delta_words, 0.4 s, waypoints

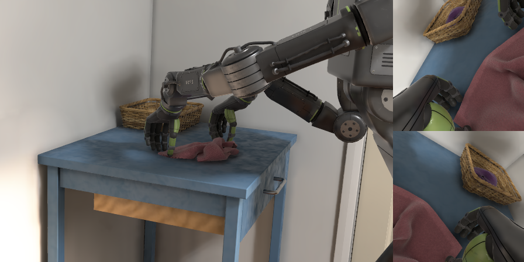R 98 349 1567, 0 100 -2, -71 1 71, 42, tips 15 18 124, 21 75 125, 4 75 126, -12 76 122, -27 78 109. L -64 357 1418, -1 100 0, 41 0 -91, 43, tips 15 -18 124, 21 -75 125, 4 -76 125, -12 -76 122, -27 -78 109. Base. Camera 1174, 1 21 98, 100 -6 0

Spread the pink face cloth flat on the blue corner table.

R right 1 down 2 near 1 tipaway 0 close 10t500505500i500496500m500495500r500495500l500494500 L right 1 down 3 near 2 close 11t500494500i500504500m500505500r500506500l500504500 B500500500
